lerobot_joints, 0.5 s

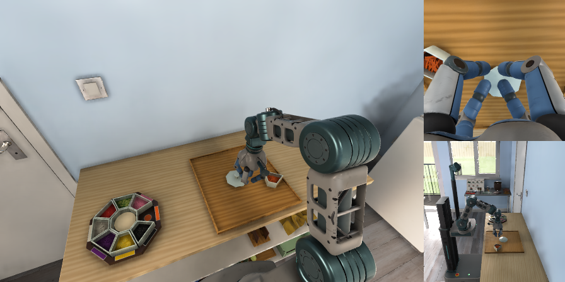R joints 85 -83 19 107 0 55 -43, 444 -178 94, -1 0 -100, 75 66 0, 23, tips 0 -22 158, 21 0 157, 0 21 157, -21 0 157. Torso joints 543. Base. Camera 19 135 724, 71 -26 -65, -34 -94 0
{"j1.pos": 85.2, "j2.pos": -83.0, "j3.pos": 18.8, "j4.pos": 106.5, "j5.pos": -0.4, "j6.pos": 55.1, "j7.pos": -43.3, "grip.pos": 15, "thumb_x.pos": 0.0, "thumb_y.pos": -21.6, "thumb_z.pos": 157.8, "index_x.pos": 20.9, "index_y.pos": 0.0, "index_z.pos": 157.0, "middle_x.pos": 0.0, "middle_y.pos": 20.8, "middle_z.pos": 157.1, "ring_x.pos": -21.2, "ring_y.pos": 0.0, "ring_z.pos": 157.3, "t1.pos": 542.6, "forward.pos": 0.0, "left.pos": 0.0, "turn_left.pos": 0.0}

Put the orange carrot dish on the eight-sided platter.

{"j1.pos": 84.7, "j2.pos": -64.6, "j3.pos": 27.2, "j4.pos": 96.2, "j5.pos": 0.4, "j6.pos": 57.0, "j7.pos": -30.8, "grip.pos": 15, "thumb_x.pos": 0.0, "thumb_y.pos": -21.8, "thumb_z.pos": 157.8, "index_x.pos": 21.2, "index_y.pos": 0.0, "index_z.pos": 157.2, "middle_x.pos": 0.0, "middle_y.pos": 21.1, "middle_z.pos": 157.3, "ring_x.pos": -21.3, "ring_y.pos": 0.0, "ring_z.pos": 156.8, "t1.pos": 542.6, "forward.pos": 0.0, "left.pos": 0.0, "turn_left.pos": 0.0}
